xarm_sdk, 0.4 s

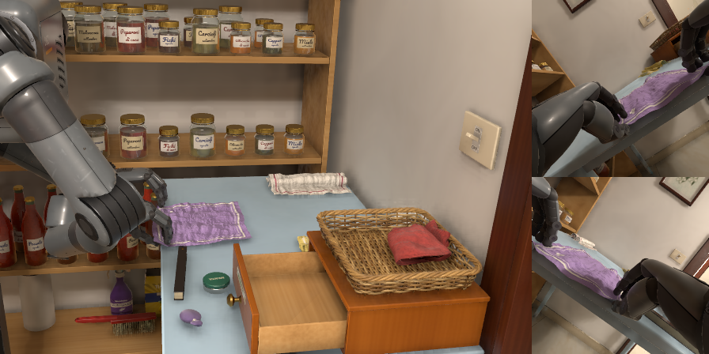R 314 52 17, 56 15 -81, 81 11 58, 10, tips 17 34 123, 25 59 125, 6 60 125, -14 59 121. L 304 238 19, 57 -12 -82, -82 4 -57, 10, tips 17 -33 124, 25 -59 125, 6 -60 125, -14 -59 121. Base. Camera 342 -1144 630, 17 92 -36, 99 -16 4
right.set_servo_cartesian([314.1, 51.8, 17.4, 144.6, -3.4, 100.0])
right.set_gripper_position(86)
right.move_thumb(17.0, 33.5, 123.5)
right.move_index(24.6, 59.3, 124.7)
right.move_middle(5.6, 60.1, 124.6)
right.move_ring(-13.7, 59.3, 121.0)
left.set_servo_cartesian([303.8, 237.7, 18.6, -144.9, -4.5, -96.1])
left.set_gripper_position(91)
left.move_thumb(17.0, -32.7, 123.6)
left.move_index(24.6, -59.2, 124.9)
left.move_middle(5.6, -59.8, 124.6)
left.move_ring(-13.7, -59.5, 120.8)
base.move(0.0, 0.0, 0.0)

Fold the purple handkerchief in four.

right.set_servo_cartesian([314.3, 51.6, 20.9, 144.6, -3.4, 100.0])
right.set_gripper_position(46)
right.move_thumb(17.0, 36.9, 123.4)
right.move_index(24.6, 56.7, 124.6)
right.move_middle(5.6, 57.9, 124.6)
right.move_ring(-13.8, 55.3, 121.0)
left.set_servo_cartesian([303.8, 237.6, 22.1, -144.8, -4.5, -96.1])
left.set_gripper_position(0)
left.move_thumb(17.1, -37.8, 122.6)
left.move_index(24.6, -54.7, 124.0)
left.move_middle(5.6, -56.8, 124.5)
left.move_ring(-13.1, -52.8, 120.9)
